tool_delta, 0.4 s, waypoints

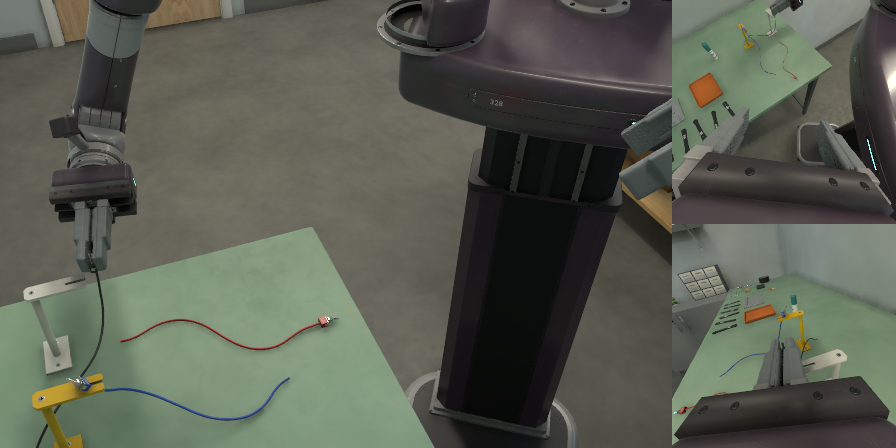R -289 582 603, 15 23 -96, -99 0 -16, 7. L 281 390 536, -67 73 9, 35 21 91, 94. Camera 1638, 0 66 75, 100 0 0

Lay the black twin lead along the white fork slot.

R486495492501499500493 L500500500
